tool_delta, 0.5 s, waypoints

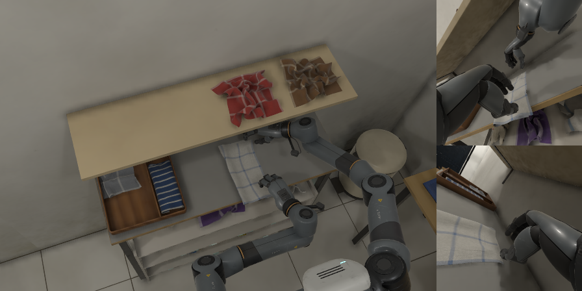R 167 1436 819, -46 88 11, -86 -47 21, 32, tips 17 22 124, 26 71 124, 6 71 124, -15 71 121. L 231 1437 617, -25 88 40, 45 47 -76, 31, tips 16 -23 124, 26 -71 125, 6 -71 125, -15 -71 121. Base. Camera 1501, 2 88 48, 100 -3 0

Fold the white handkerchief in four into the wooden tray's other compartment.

R502499478497498504501t500499500i500500500m500500500r500500500 L495496485502503507503t500501500i500498500m500499500r500500500 B500500500
